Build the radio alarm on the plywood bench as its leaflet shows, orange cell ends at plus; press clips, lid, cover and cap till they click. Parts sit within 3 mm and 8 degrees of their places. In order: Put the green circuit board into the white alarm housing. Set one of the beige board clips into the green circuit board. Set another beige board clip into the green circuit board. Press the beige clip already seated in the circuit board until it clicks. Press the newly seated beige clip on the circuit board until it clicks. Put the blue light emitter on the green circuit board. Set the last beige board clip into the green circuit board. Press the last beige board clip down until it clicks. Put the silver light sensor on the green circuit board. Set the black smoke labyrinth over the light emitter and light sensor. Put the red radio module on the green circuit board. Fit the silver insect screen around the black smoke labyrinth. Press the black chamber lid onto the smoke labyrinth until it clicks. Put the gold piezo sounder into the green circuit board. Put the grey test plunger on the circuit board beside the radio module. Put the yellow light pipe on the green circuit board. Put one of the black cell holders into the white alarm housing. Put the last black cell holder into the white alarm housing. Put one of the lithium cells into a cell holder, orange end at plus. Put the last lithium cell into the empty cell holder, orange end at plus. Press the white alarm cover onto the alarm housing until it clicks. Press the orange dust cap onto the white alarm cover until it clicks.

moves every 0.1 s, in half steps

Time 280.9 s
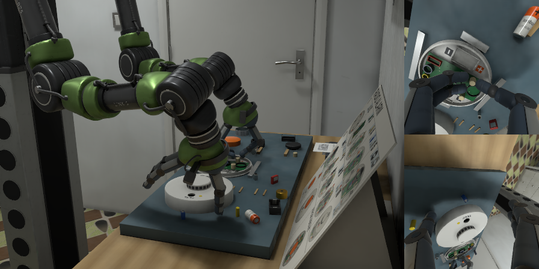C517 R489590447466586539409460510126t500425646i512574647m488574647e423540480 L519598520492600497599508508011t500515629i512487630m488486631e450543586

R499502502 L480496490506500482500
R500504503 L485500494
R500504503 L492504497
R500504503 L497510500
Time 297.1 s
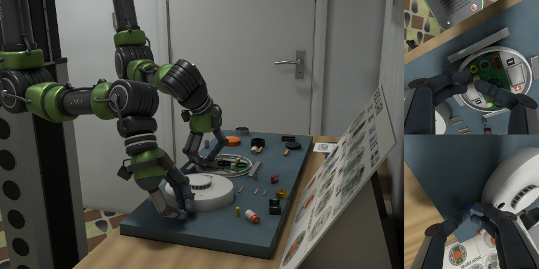C517 R487598445548586518530465589001t500489645i512511647m488504645e395546501 L500599512501600500577500563009t500513626i512486630m488487631e447541578

hold
Lt500504506
R502502501 Lt500506507
Lt500507508
Lt500507509
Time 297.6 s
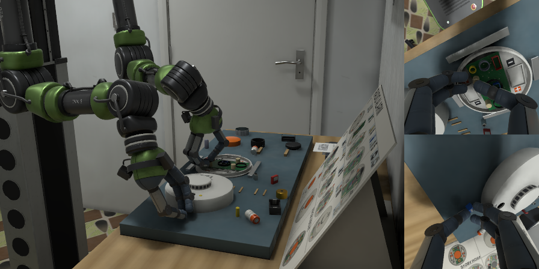C517 R487597445548586518530465589001t500489645i512511647m488504645e396546501 L500599512501600500577499564008t500512625i512486630m488487631e447541578

Lt500508510
L496522499t500509510
L497508500t500510511
L502494497
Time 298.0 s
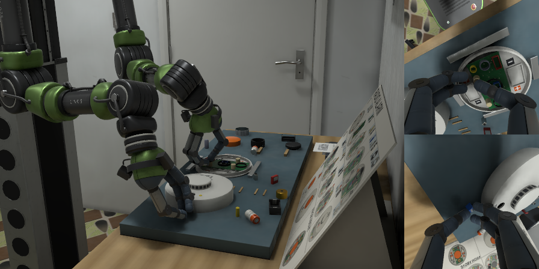C517 R487597445548586518530465589001t500489645i512511647m488504645e396546501 L500598512501600500577499563010t500513628i512486630m488487631e447541578

L522482487500494507500t500510510
L550472473498488509500t500510508
L583464455498480513500
L606456441496474515500t500499497
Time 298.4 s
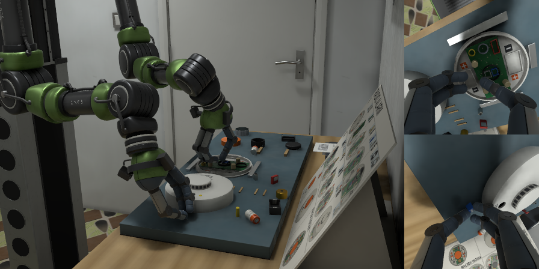C517 R488598445548586518530465589001t500489645i512511647m488504645e395546501 L508595507496600500573503568019t500523637i512486630m488487631e452539572

L619458434498470516500t500494493
L623464432498468516500t500493493
L608476441496472515500
L588486455496476512500
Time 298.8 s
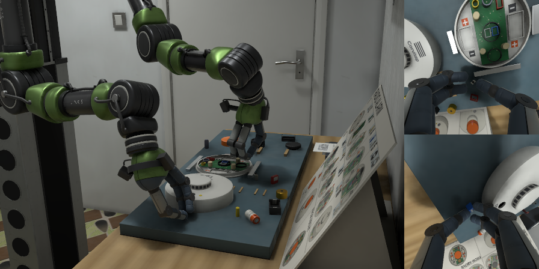C517 R488598445548586518530465589001t500489645i512511647m488504645e395546501 L524590498489599498562509578012t500516630i512486630m488487631e469525556

L555494473
hold
hold
hold
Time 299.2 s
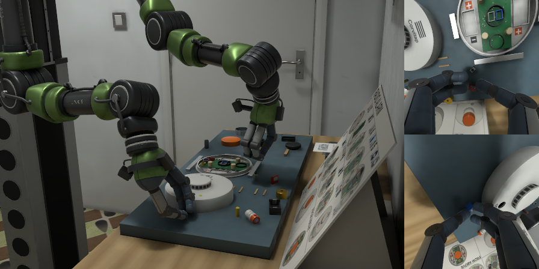C517 R488598445548586518530465589001t500489645i512511647m488504645e395546501 L531590494486599496557512582012t500515629i512486630m488487631e476516550

hold
hold
Li500500501
Lt500507507i500493507m500493507
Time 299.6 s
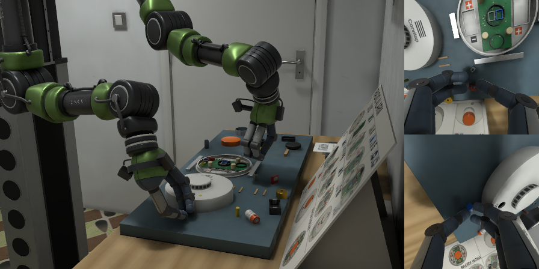C517 R488598445548586518530465589001t500489645i512511647m488504645e395546501 L531590494486599496557512582012t500516630i512486631m488486631e476516550

Lt500526517i500475516m500474516
Lt500546517i500460517m500459517
Lt500547509i500453509m500453509
Lt500532501
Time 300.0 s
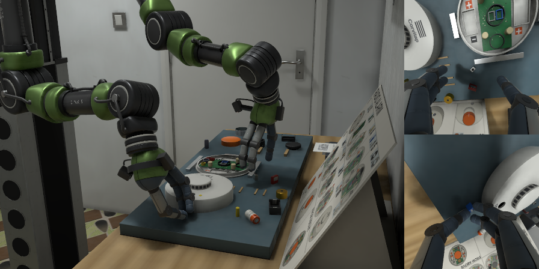C517 R488598445548586518530465589001t500489645i512511647m488504645e395546501 L531590494486599496557512582105t500563648i512441649m488441649e476516550

Lt500518497i500478497m500478497
hold
hold
Lt500497500i500504500m500504500
L498502503t500488500i500512500m500512500
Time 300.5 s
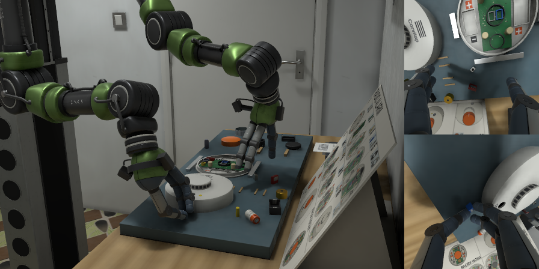C517 R488598445548586518530465589001t500489645i512511647m488504645e395546501 L531590494486599496557512582126t500573646i512427647m488428647e476516550

Li500512500m500512500
L498504503t500490499i500511499m500510499
L500504503t500490500i500511500m500511500
L500504503t500489500i500512500m500511500
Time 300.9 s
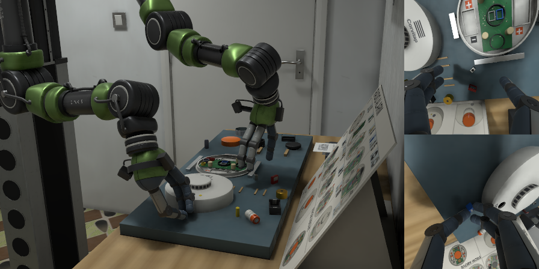C517 R488598445548586518530465589001t500489645i512511647m488504645e395546501 L531590494486599496557512582099t500559646i512443647m488443647e476516550

L500504503t500488500i500512500m500512500
Ri500491496 L499504502t500489500i500512500m500511500
L498504503t500489500i500512500m500512500
L498504503t500489500i500512500m500512500
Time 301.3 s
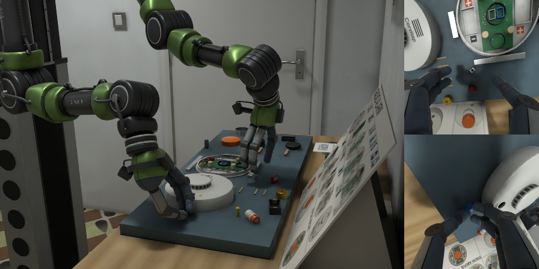C517 R488598445548586518530465589001t500489645i512511647m488504645e395546501 L531591494486599496557512582071t500545646i512458647m488457647e477516549

L498506503t500489500i500512500m500512500
L499506504t500488500i500512500m500512500
L500506503t500488500i500512500m500512500
L500506503t500487500i500512500m500512500
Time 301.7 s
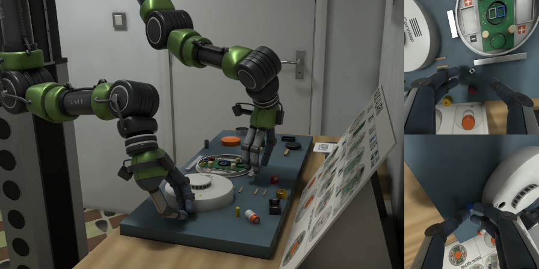C517 R488598445548586518530465589001t500489645i512511647m488504645e395546501 L531592494486599496557512582043t500531646i512472647m488471647e477516549

L499506502t500487500i500512500m500513500
Lt500497499i500502499m500503499
L498504503t500494498i500505499m500505499
L498504503t500498500i500501500m500501500
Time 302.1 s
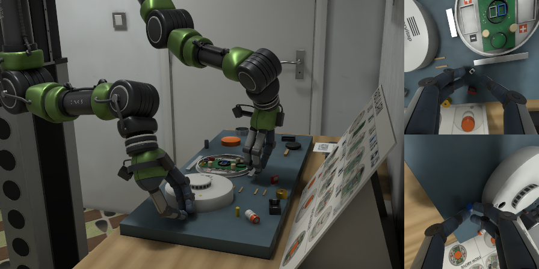C517 R488598445548586518530465589001t500489645i512511647m488504645e395546501 L531593494486599496557512582024t500521645i512480646m488480646e477515549

Lt500495499i500504499m500504499
L498504503t500494499i500505499m500505499
Lt500500501i500501500m500501500
L500502503t500498500i500502500m500502500
